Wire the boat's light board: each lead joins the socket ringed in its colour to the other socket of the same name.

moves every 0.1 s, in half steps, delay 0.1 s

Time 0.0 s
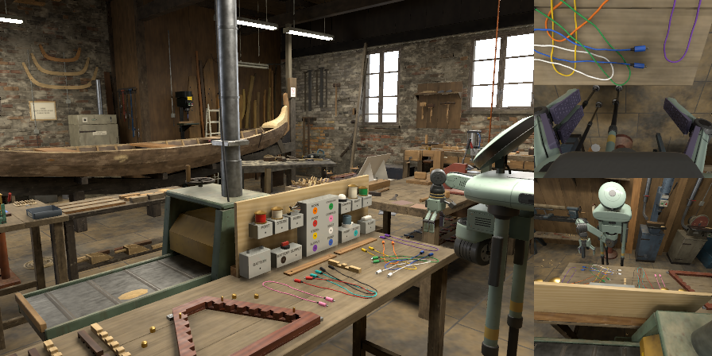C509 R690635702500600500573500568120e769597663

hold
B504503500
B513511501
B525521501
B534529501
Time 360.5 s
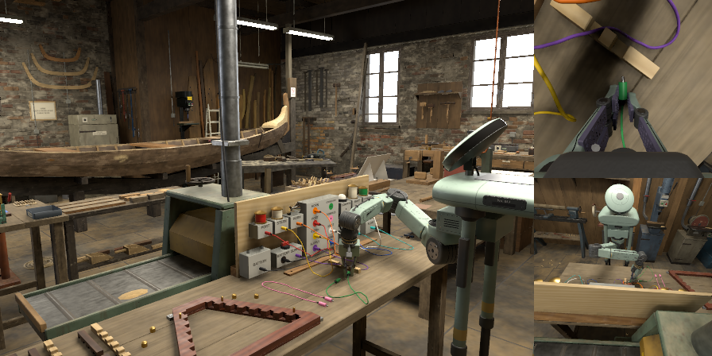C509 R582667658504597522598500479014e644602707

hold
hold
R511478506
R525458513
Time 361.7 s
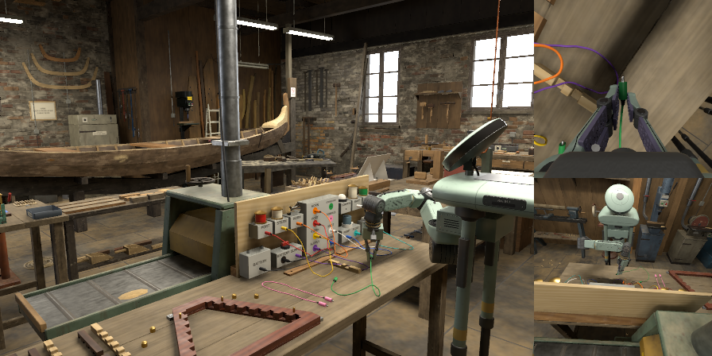C509 R612654675504597522598501479013e682602710

R589480548e628500453
R590480549e628506443
R590480549e621502430
R590482549e617500418
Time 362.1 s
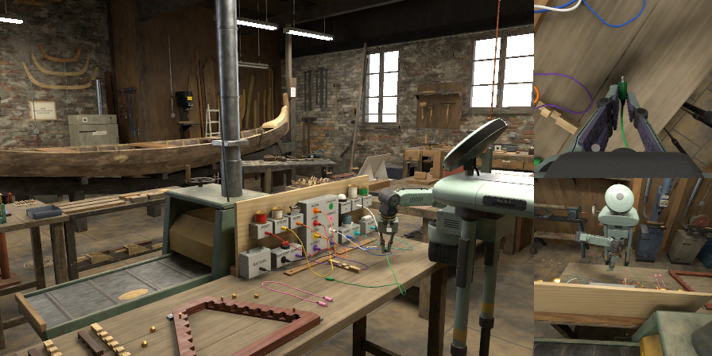C509 R631650685504597522598501479013e710603700

R591484551e609498406
R588486550e595494399
R586486550e581502404
R590486552e571506405
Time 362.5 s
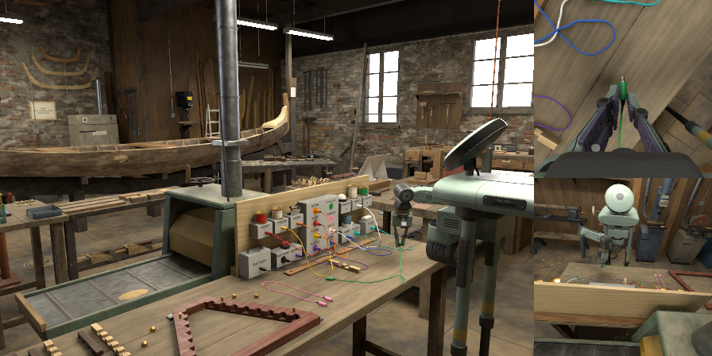C509 R650647695504597522598500479013e734603681

R590488552e559510412
R590488552e548514421
R590488552e536516432
R588488550e530522445
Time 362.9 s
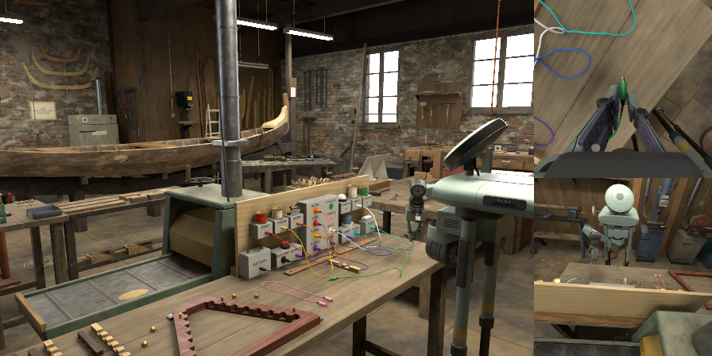C509 R671644707504597522598501479013e749607659

R590488552e525546471
R590488552e519568494
R588488553e513580510
R587488552e508566509
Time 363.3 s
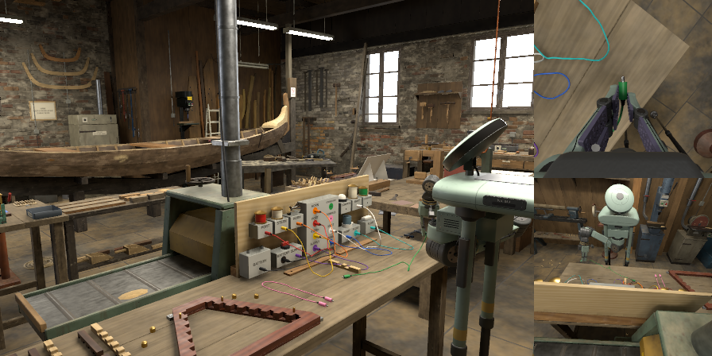C509 R688641717504597522598501479013e753616655

R587488552e505548503
R586486550e501530504
R576470545e500498500
R557458538e497470500
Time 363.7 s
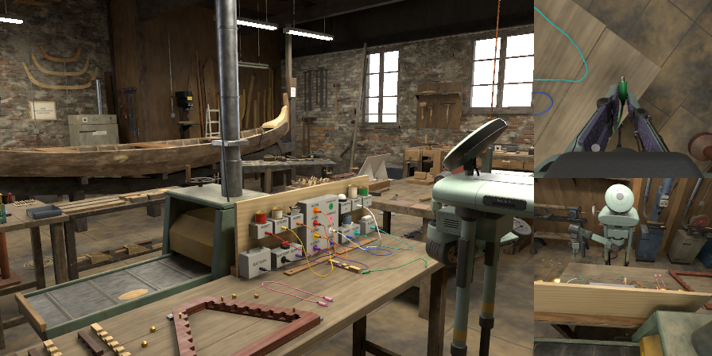C509 R708637728504598522598501479013e754626656

R523460536503496497500e494456502
R487474537502490499500e489448509
R450482549502478499500e479428521
R426484561502468499500e468420533
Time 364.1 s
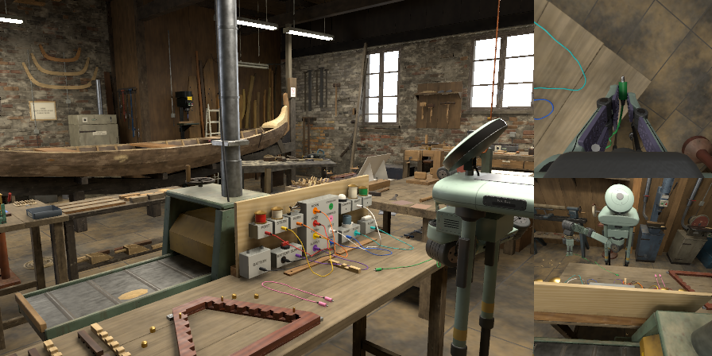C509 R710631735504597522599500484013e753618656

R411482571503458500500e457444561
R405482577501454502500e452474579
R402482576501452502500e442488592
R401480578501450502500e437492589
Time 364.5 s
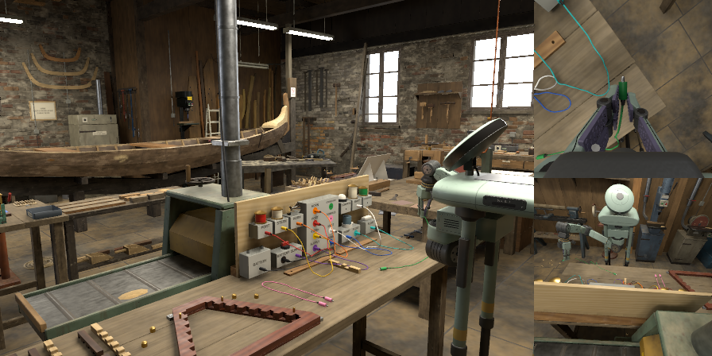C509 R689627752496597522598500518013e741606673

R399480579503450500500e428492588
R402482579503452500500e420492585
R391482588503452500500e400490589
R387484595501456502500e383488585
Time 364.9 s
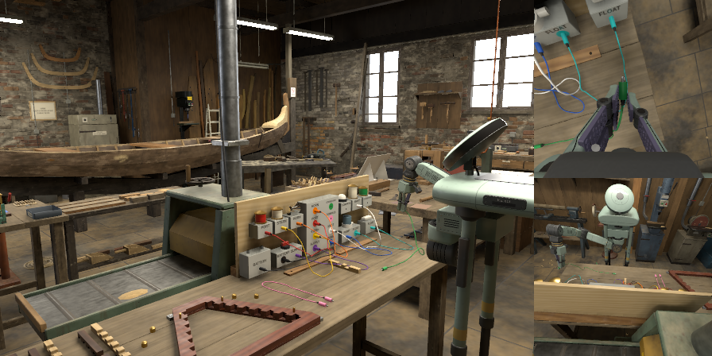C509 R671623767489597520588500548013e729604687

R388486597503464500500e371488580
R401490588503474500500e372488563
R433496560503486500500
R463498534
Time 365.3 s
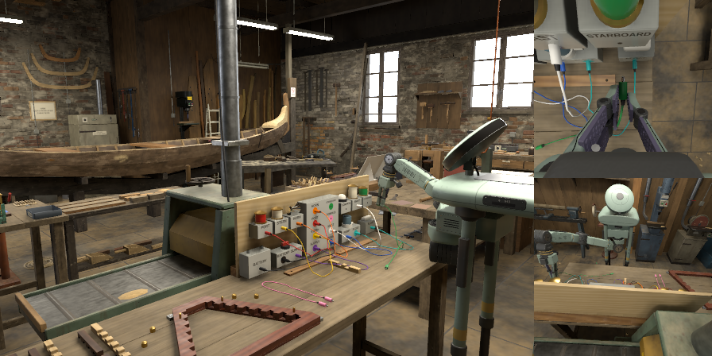C509 R648621787484597517574501568013e698601705

R485500513
R495500504
hold
hold
hold
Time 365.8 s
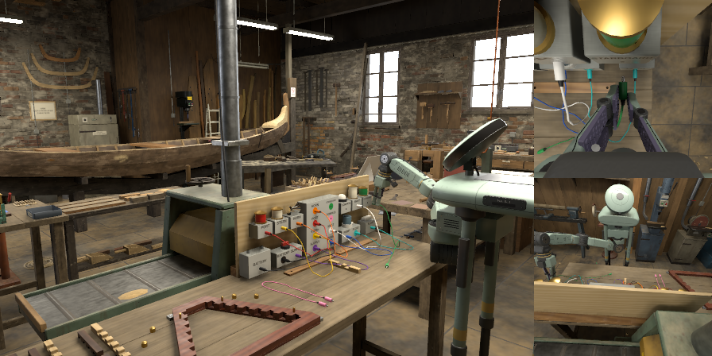C509 R647621788483597518574500568013e695601706

R495500504500498500500
R492502509
R488502513499498498500
R483502514499496498500
R485500516
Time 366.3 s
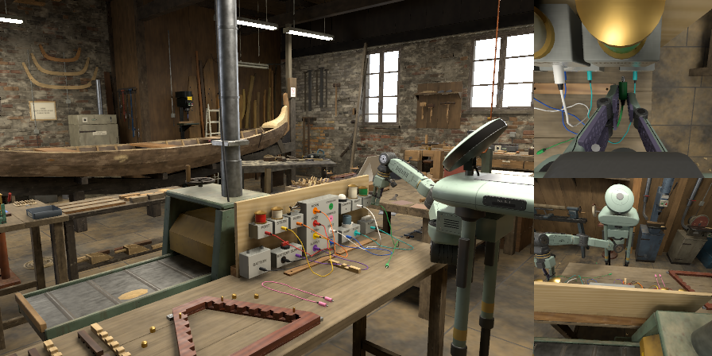C509 R645621790483597517573501569013e690601707

R488500513
R489500512
R489500515503500500500
R489502518505500503500
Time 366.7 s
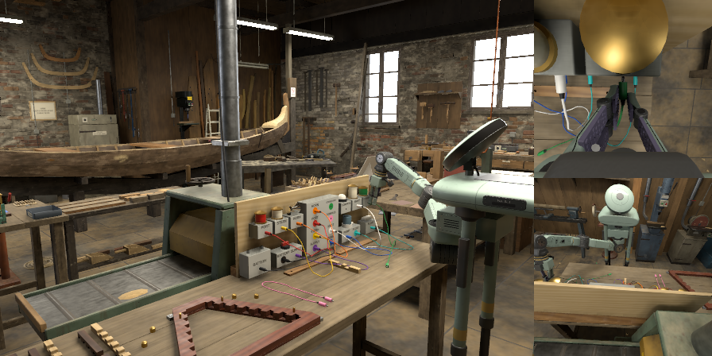C509 R643621793484597516572500569013e685600708

R486504520508500506500
R486504523
R483506523
hold
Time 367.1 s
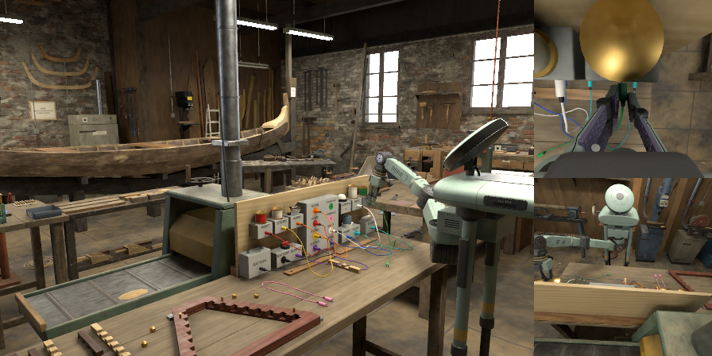C509 R642621794482597517571501570013e682601709

hold
R494504508503502500500
R498502501500502497500
hold
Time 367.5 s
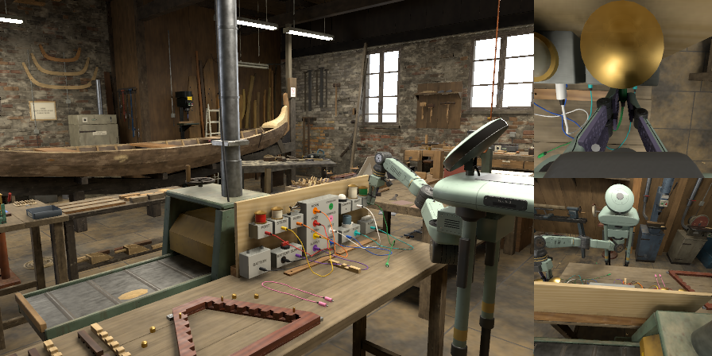C509 R641621795483597517571501570013e682601709

R498502501
hold
hold
R498502501500500500510
R498502501500500500506
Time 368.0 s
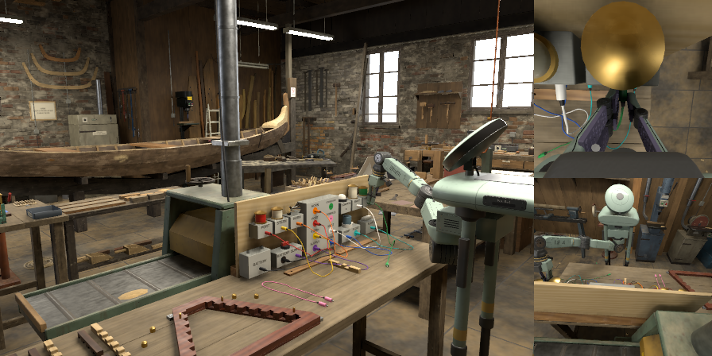C509 R641621795484597517572500570013e682600709

hold
hold
R503490497500500500526
R506472495
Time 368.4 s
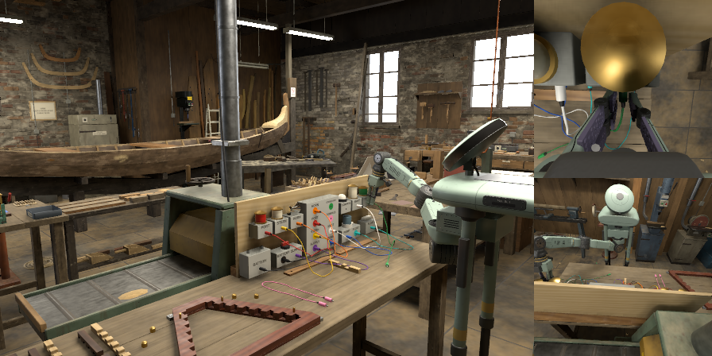C509 R641621795484597517572500570019e682600709

R517462483
R537466460e561482482
R556480433e613494469
R565494404e642508457
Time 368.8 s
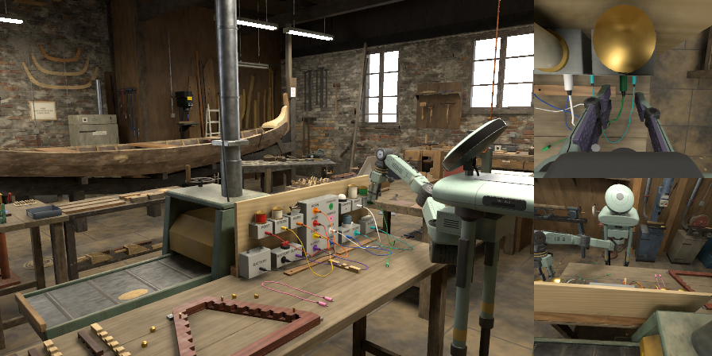C509 R646614789484597518572499569045e694597705

R553506381498492501500e640518448
R530512360498482501500e628522440
R498518359497470500500
R467522367497458500500e556528473
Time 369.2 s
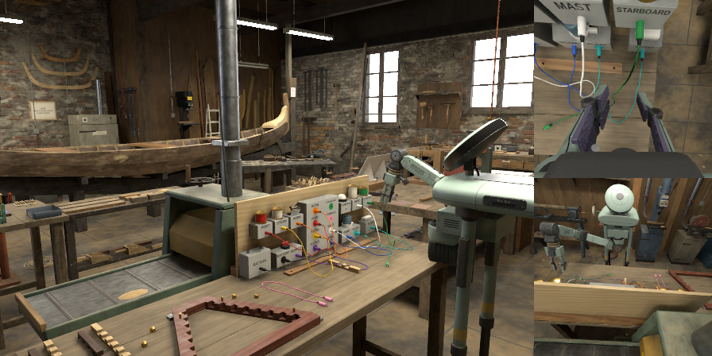C509 R655615767483597518568499573045e715600696

R445522381496446501500e531506478
R434520393496442501500e512498490
R429522393496440498500e497506505
R425522395497440500500e486520520
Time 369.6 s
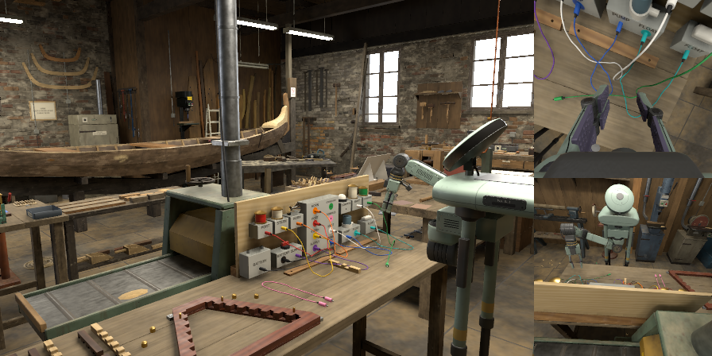C509 R643620739478597509534499594045e724603691

R427522400497440500500e478522527
R427522397497440500500e471520530
R428522398497440500500e470496520
R429522400497440503500e468488517
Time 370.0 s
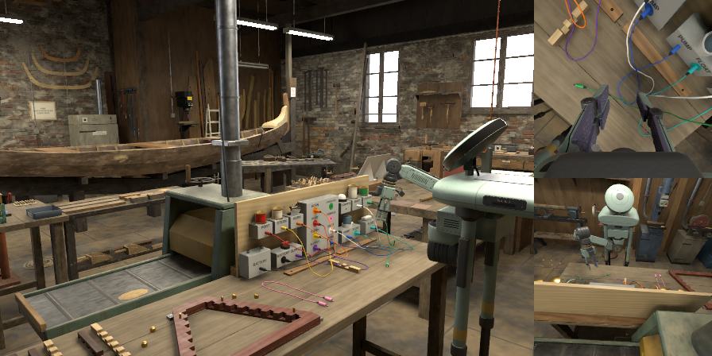C509 R629624718477597499492499600045e719605696

R427522397498440501500e455494528
R428520398498442501500e440504538
R427520400497442500500e427506541
R428522398497440500500e416504541
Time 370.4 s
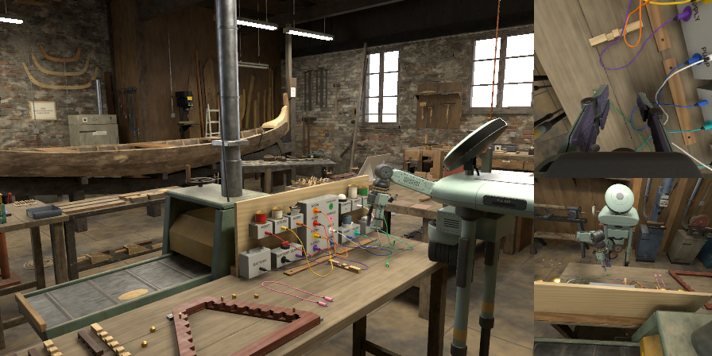C509 R615628700479597491456499590045e711604700

R429522400498440501500e409506539
R429520400498442501500e401504535
R431520401498442501500e390502529
R431520401500442500500e384500521
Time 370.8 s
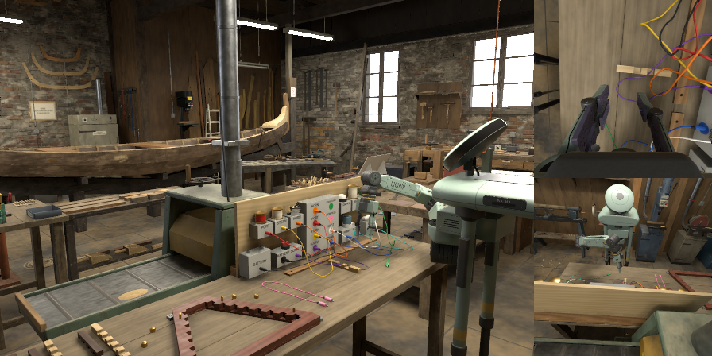C509 R600633678486597482422500563045e691605709

R429520400498442501500e374502513
R431520401498444501500e371502503
R429522400498442501500e366504494
R431522401498442501500e362506481
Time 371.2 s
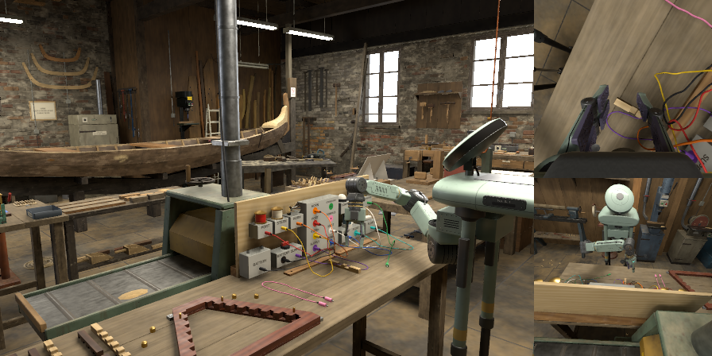C509 R584637655496597477402501520045e658605711

R429522400498442501500e363508470
R432520403500444503500e368506458
R430520404500444503500e369510446
R428520401498442501500e370514435
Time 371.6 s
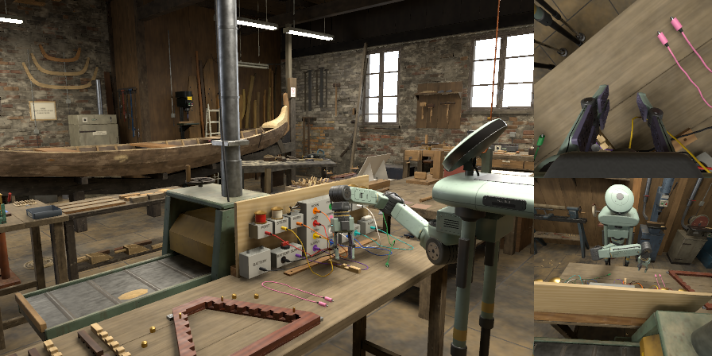C509 R571641636505597477401501483045e636606705

R429526403498444501500e378518426
R432532406500444503500e387522418
R439544418500450503500e408524424
R452554436501462502500e435526440
